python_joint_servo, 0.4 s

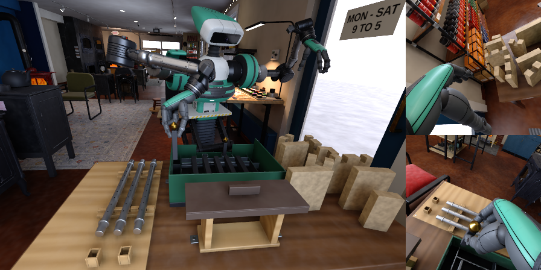R joints 124 57 -117 113 -109 110 -18, 486 -342 239, 33 -11 -94, -30 -95 0, 3, tips 15 33 124, 16 59 126, 7 45 63, -10 42 56, -22 41 51. L joints -4 85 62 124 94 -103 31, 352 362 426, 0 1 -100, -100 0 0, 96, tips 15 12 123, 21 -106 124, 4 -106 125, -13 -107 122, -28 -104 102. Torso joints 245. Base. Camera 996 -485 455, -84 39 -38, 41 91 4
right.servo_j([2.168, 1.001, -2.040, 1.969, -1.900, 1.918, -0.307])
right.gripper.move(0.003)
right.move_thumb(0.015, 0.033, 0.124)
right.move_index(0.016, 0.059, 0.126)
right.move_middle(0.007, 0.045, 0.063)
right.move_ring(-0.010, 0.042, 0.056)
right.move_little(-0.022, 0.041, 0.051)
left.servo_j([-0.076, 1.483, 1.074, 2.172, 1.642, -1.790, 0.536])
left.gripper.move(0.096)
left.move_thumb(0.015, 0.012, 0.123)
left.move_index(0.021, -0.106, 0.124)
left.move_middle(0.004, -0.106, 0.125)
left.move_ring(-0.013, -0.107, 0.122)
left.move_little(-0.028, -0.104, 0.102)
torso.move(0.245)
base.move(0.000, 0.000, 0.000)

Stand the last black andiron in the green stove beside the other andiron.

right.servo_j([2.305, 0.788, -2.121, 2.131, -1.607, 1.913, 0.020])
right.gripper.move(0.000)
right.move_thumb(0.017, 0.051, 0.118)
right.move_index(0.019, 0.041, 0.119)
right.move_ring(-0.011, 0.042, 0.056)
right.move_little(-0.021, 0.041, 0.051)
left.servo_j([-0.076, 1.480, 1.074, 2.174, 1.641, -1.790, 0.536])
